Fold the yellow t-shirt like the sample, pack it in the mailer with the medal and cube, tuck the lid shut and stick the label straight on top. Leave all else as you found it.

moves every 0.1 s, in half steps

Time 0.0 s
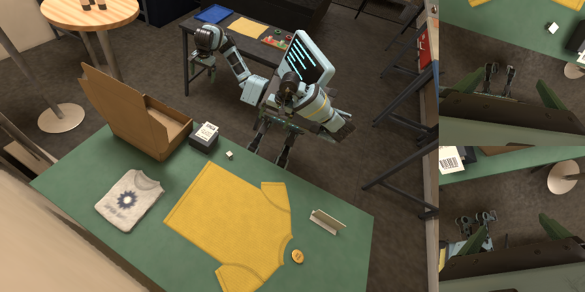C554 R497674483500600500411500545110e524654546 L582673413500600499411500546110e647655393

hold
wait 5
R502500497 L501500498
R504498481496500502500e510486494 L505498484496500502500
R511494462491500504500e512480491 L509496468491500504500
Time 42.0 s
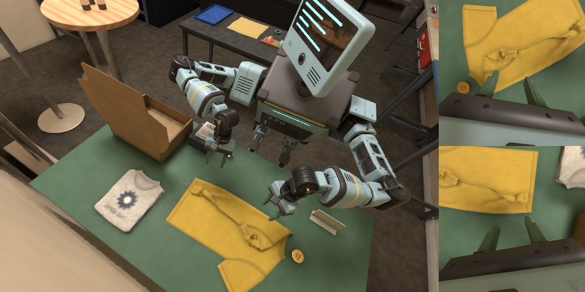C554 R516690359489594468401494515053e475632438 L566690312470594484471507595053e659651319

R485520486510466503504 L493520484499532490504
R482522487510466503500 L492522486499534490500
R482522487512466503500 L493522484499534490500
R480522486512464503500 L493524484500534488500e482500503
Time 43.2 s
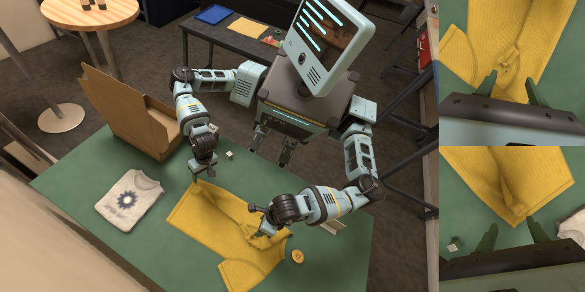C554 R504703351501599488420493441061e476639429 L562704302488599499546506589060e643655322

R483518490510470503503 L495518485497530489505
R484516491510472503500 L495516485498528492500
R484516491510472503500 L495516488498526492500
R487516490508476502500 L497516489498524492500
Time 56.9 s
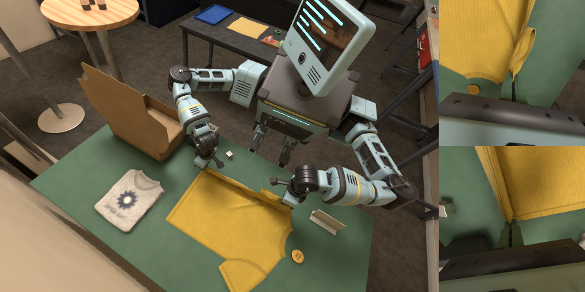C554 R507716371501600503450504413003e473643436 L587697325500600500548500587004e664648319

L500500500
hold
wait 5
R498502499504500498500 L495504493503502499500
R498502496505500496500 L493506484504504498500
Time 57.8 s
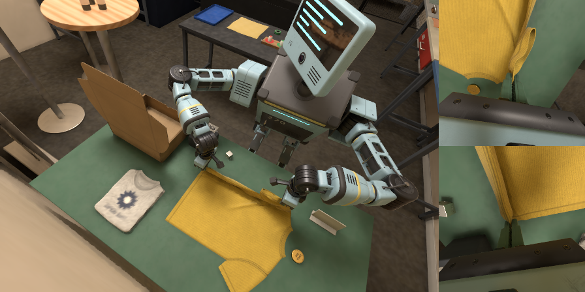C554 R507716371502600504450505413003e473643436 L586697325500600500549500587004e663649319

R495502493507500495500 L491510481504504498500
R495502493509500496500 L489510480504504498500
R495502493509500496500 L488512477506504497500
R495504493509500496500 L487512474506506497500
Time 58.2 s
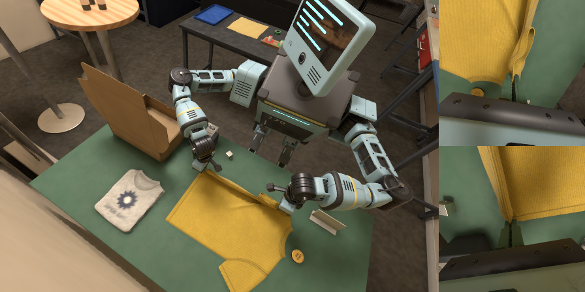C554 R506717369505599509450511414003e474644433 L584699321502600503551496586004e660650319

R495504493510500494500 L486514473506506497500
R493502491510500494500 L486514473506506497500
R494502490509500496500 L486516473505506499500
R494504490509500496500 L484520472505506499500
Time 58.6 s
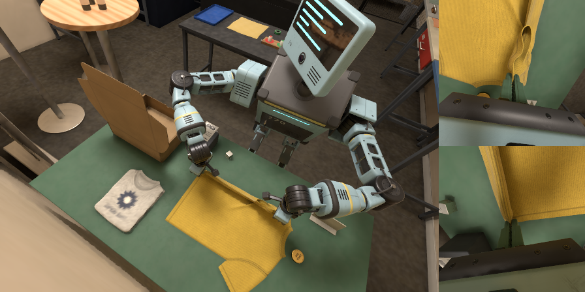C554 R504718367509598517451519415003e475644428 L581702315505600509555490583004e655653319

R495506493510500494500 L484522472506506497500
R493506491510502494500 L485522470506506497500
R493506491509500496500 L486524473505506499500
R495506493506500497500 L486526476505506499500
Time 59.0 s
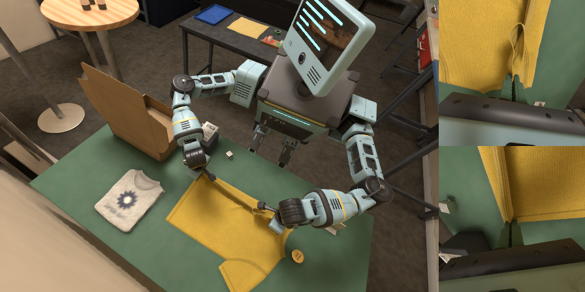C554 R503719365513596525452528417003e477646424 L577707308507599514559484580004e648656320

R495506493506500497500 L487526474504506498500
R495506493506500497500 L486524476504506498500
R497506494506500497500 L487524479505504499500
R497506494506500497500 L489524480504504500500
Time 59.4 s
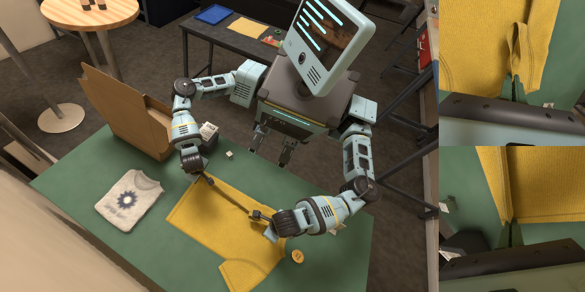C554 R502720364515594529453533418003e479647420 L574713303509598518561480576004e641659322

R497504494505500499500 L491524481503504499500
R496504495504500498500 L491522481503504499500
R498504496504500498500 L491520483503504499500
R498504496504500498500 L492516486503504499500
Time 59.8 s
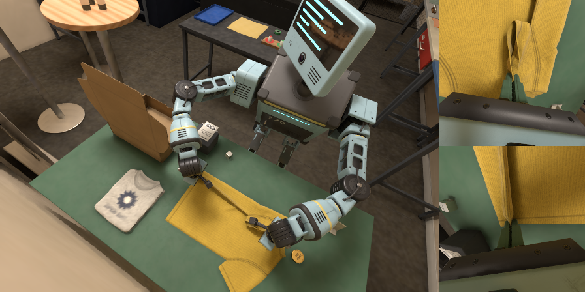C554 R501721363517593532453536419003e480648418 L573717299510597520563478574004e634661325

R499502497 L495510493
hold
hold
R500500500
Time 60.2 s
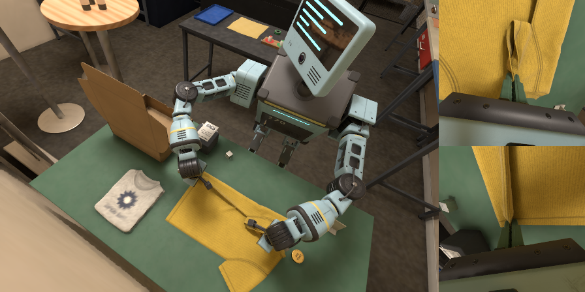C554 R501722362517593533454537420003e480649417 L572719298511597521564477573004e632662326

hold
hold
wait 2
R499502497493500505514 L499502497495502501514
R499502495485500510509 L499504495490502506509
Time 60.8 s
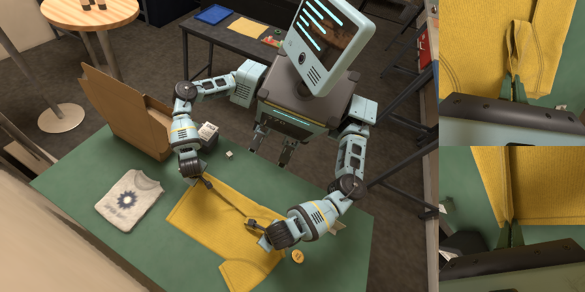C554 R501722362515594530453533418011e480648418 L571720298510598518565480573012e633662325

R497502494482500510500 L497504494487500506500e522492490
R497502494482500508500 L496504495487500506500
R495504493482500508506 L494504494487500506506
R496502491483500509513 L495504493487500506512
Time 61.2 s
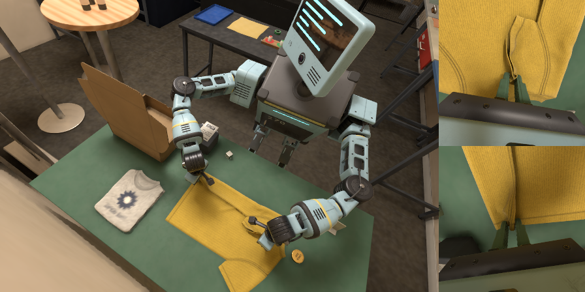C554 R500722360508598517451519415023e478647422 L570720296505600509565490575019e638661323

R496502491483500509500 L496504491487500506500
R496504491483500509505e493500517 L493504491489500507506
R494504490483500509500e493502517 L493504489489500507500
R495504488484500507500e494502515 L493504489490500506500
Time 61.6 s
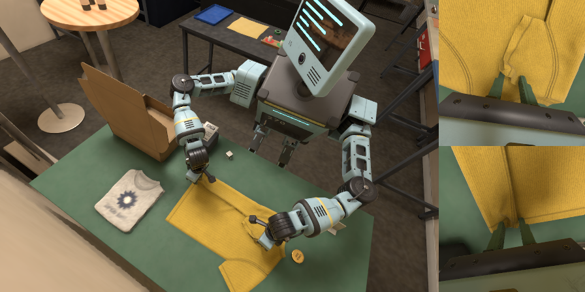C554 R499723358502600504450504414030e476646426 L569721294500600499566501575031e641661322

R496502486487500506500e496500507 L492504486490500506500
R494502487487500506500e496500507 L490504485491500504500
R492502486490500506500e497502505 L490502485491500504500e497500501
R493500484490500506500 L489498484493500505500e496492502
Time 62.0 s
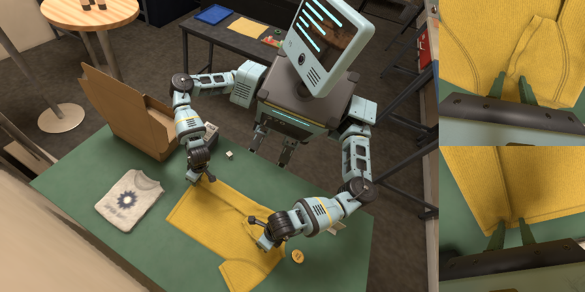C554 R498723355497600495450495414030e475647428 L567721291496600493566508575031e641661322

R495502485491500504500 L491502483494500503500
R495502485494500503500 L491504483494500503500
R491502483494500503500 L489502484
R493500484 L489500484496500502500
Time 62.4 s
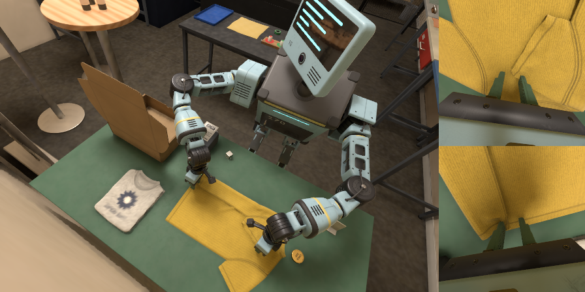C554 R497724352495599490450489414030e476647427 L565722288495599489565512575031e639661323

R492500486496500502500 L489498484495500501500
R491498483 L490498482
R491498483497500501500 L490498482497500501500
R496496484497500501500 L490496485496500502500
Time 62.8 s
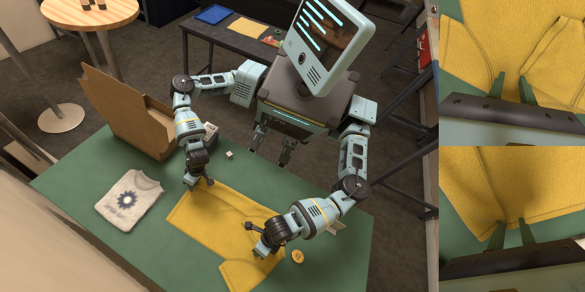C554 R495723348494599488450487414030e476647425 L562722284494599487565514575031e636661324

R499480490 L493480491496500502500
R501460494496500502500 L495462497494500503500
R502448497 L497452501494500503500
R505450499496500502500 L499452502494500503500
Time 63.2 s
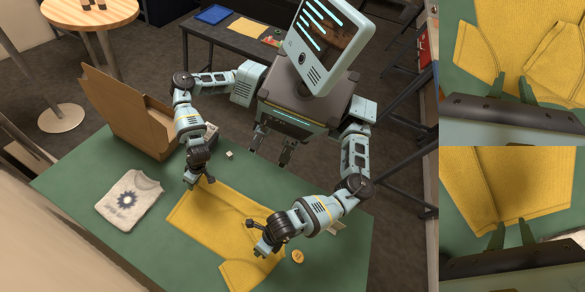C554 R495715347493599486450484415030e477643426 L561713283491598482565519574031e637658324

R516454505496500502500e498484511 L498460503496498502500
R529460514496500502500 L496470507498496503500
R538452522496500502500 L495468509497494505500e506474497
R545444526495500501500 L494460510495492504500e505472499
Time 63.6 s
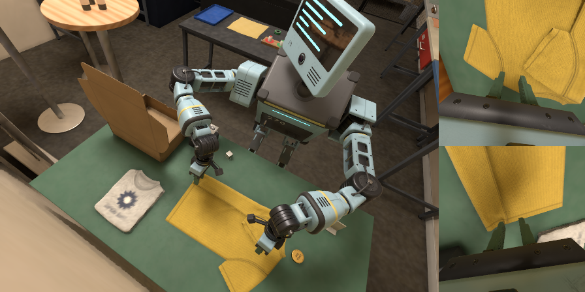C554 R502704350491598482451480415030e476639429 L561706285489597479562523575031e639653323

R552436530495500501500 L495454513495490504500e507474500
R555436532496500502500 L495456513495490504500
R553436529496500502500 L494454510494490506500
R551442528497500501500e507472509 L495460513497490505500
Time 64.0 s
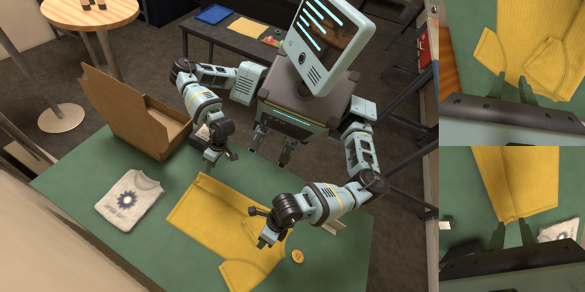C554 R513691357489597479451476416030e477631432 L560696287487596474555528579031e640648323

R541450524497500501500e506478506 L494464510497492505500
R532462521497500501500e507480504 L495472509498494503500
R519478511e504490500 L498482503
hold
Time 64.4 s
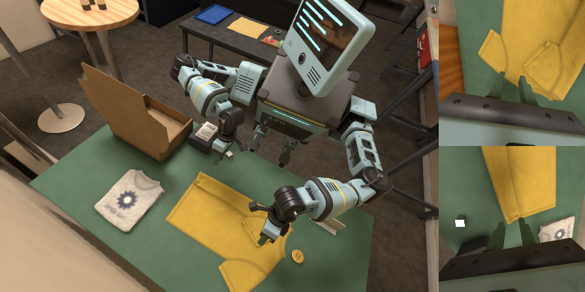C554 R519684360488597477451474417030e478627434 L559691289486595473551530580031e641645323

R501500498
hold
R500500500
R499500502
R495498501501502503500
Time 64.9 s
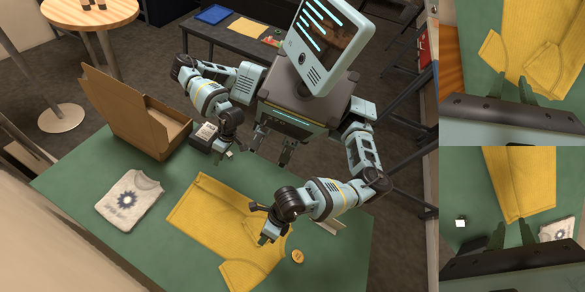C554 R519684360488597477451474417030e478627434 L559691289486595473551530580031e641645323

R491498504
R488496505501502503500
R483494509500504504500e499490513
R478490510500506504500e501482519
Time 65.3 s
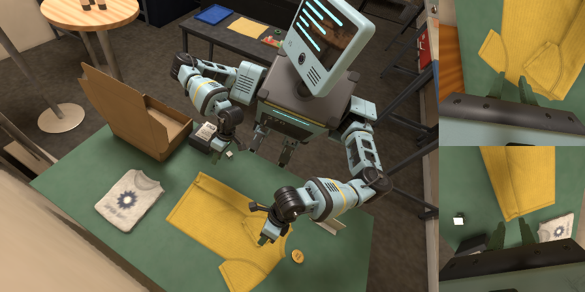C554 R516683361485596478450473418030e478626435 L559691289486595473551530580031e641645323

R474488513500506504500e501482522
R470488515500508504500e499484525
R466488519500508507500e501484526
R462484522500508507500e502484529
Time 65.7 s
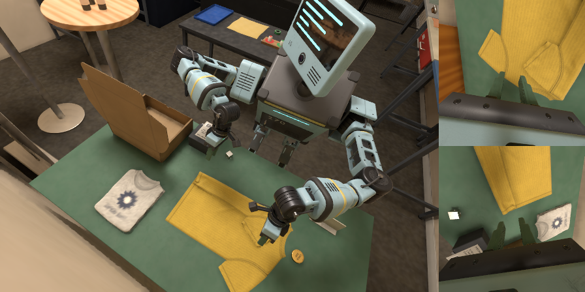C554 R510680365480596478447471420030e478622441 L559691289486595473551530580031e641645323

R461482523500510507500e500484532
R459482527500512507500e500484535
R457482530500512507500e503482539
R456482535501514505500e503484543
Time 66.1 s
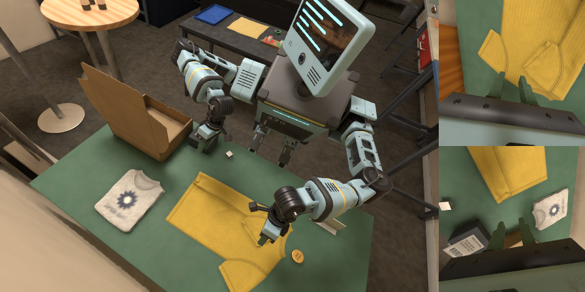C554 R502677370475595480443469424030e478619449 L559691289486595473551530580031e641645323

R455480536500514504500e503488543
R456480539500514504500e502490548
R456480544500516504500e503490550
R459482546500516504500e504492553
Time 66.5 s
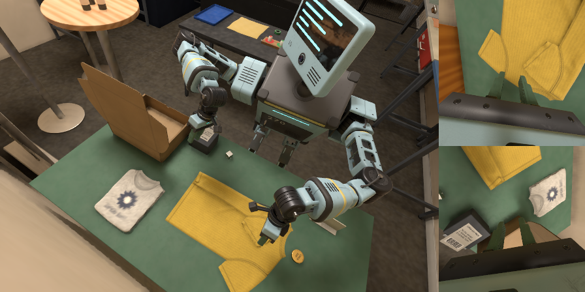C554 R491672379469594483435466432030e479617460 L559691289486595473551530580031e641645323

R461484547499516502500e505496551
R462488549500516500500e504502553
R465490551498516499500e504506556
R470492552498516499500e505510554
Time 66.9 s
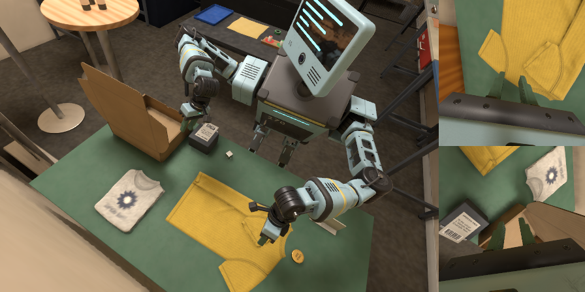C554 R483669390467593486428465440030e479617472 L559691289486595473551530580031e641645323

R473494549498516496500e505514551
R477498547499514495500e503518550
R482502547498512492500e502524548
R488508544498510492500e502528545
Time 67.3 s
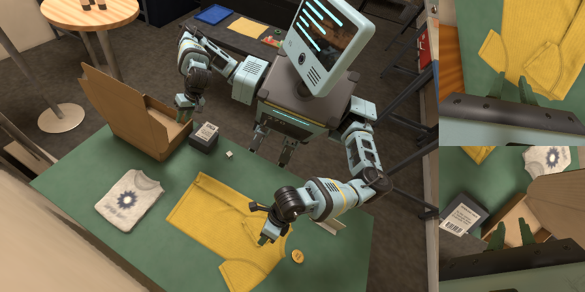C554 R478668399468594488421467448030e480622483 L559691289486595473551530580031e641645323

R493510540496510491500e502532540
R496512535497508489500e501534538
R502514529497506489500e500536532
R506516525497504489500e498538527
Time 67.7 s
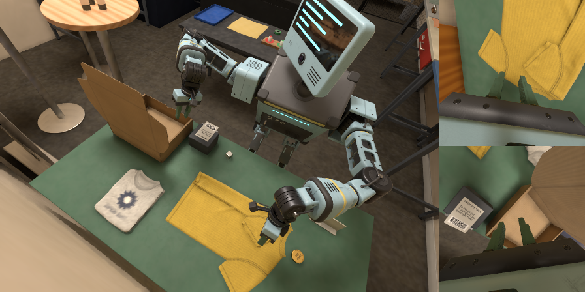C554 R477671408476596486415472455030e480630491 L559691289486595473551530580031e641645323

R511518520498502487500e496540523
R515520514496500486500e495542513
R518520508496498486500e494542510
R520518505497496489500e493544505
